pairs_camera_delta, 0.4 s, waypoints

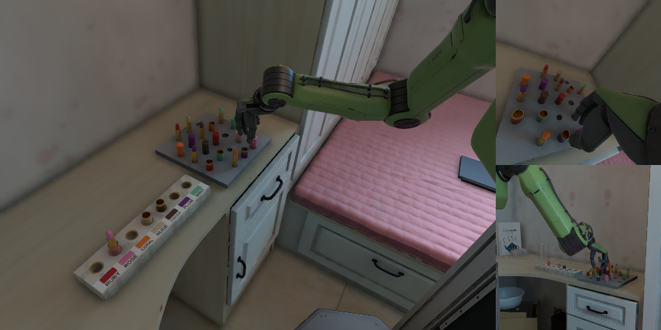R -4 -83 852, -6 74 67, -40 -63 67, 25, tips 15 27 124, 24 66 125, 7 66 125, -10 40 66. Camera 601, 6 -74 -67

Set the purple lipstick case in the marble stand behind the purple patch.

position x=-4 y=+35 z=+31 rotation rx=+0.5 ry=-6.4 rz=-6.0 grip=-8 thumb thumb_x=+0 thumb_y=+4 thumb_z=+0 index index_x=+0 index_y=-5 index_z=+0 middle middle_x=+0 middle_y=-4 middle_z=+0 ring ring_x=+0 ring_y=+0 ring_z=+0
